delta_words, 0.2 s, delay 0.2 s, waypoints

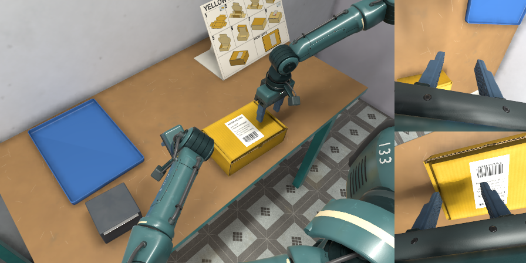R 219 733 665, -2 100 1, -81 -1 -59, 63. L -74 693 484, -33 81 48, -47 -58 67, 49. Base. Camera 879, 0 78 63, 100 1 0

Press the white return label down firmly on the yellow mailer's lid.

R right 59 up 34 away 48 tipaway 0 open 19 L away 1 tipaway 0 open 30 B500500500
